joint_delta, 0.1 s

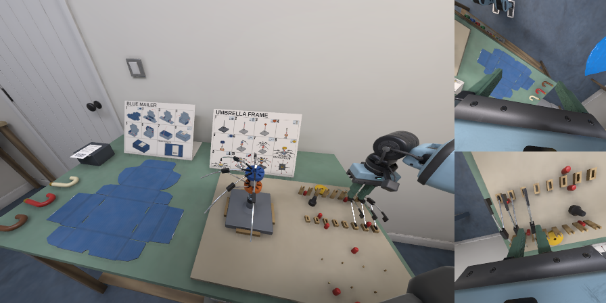R joints 106 84 -87 97 -91 85 -145, 427 -536 919, 0 1 -100, 37 93 1, 22. L joints 17 123 36 86 124 -115 17, 371 466 1292, 0 0 -100, 0 100 0, 110. Torso joints 430. Base. Head -12 36. Camera 187 -18 1356, 79 -17 -59, -21 -98 0

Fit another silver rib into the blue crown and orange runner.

R479493491498492469505500 B500500500
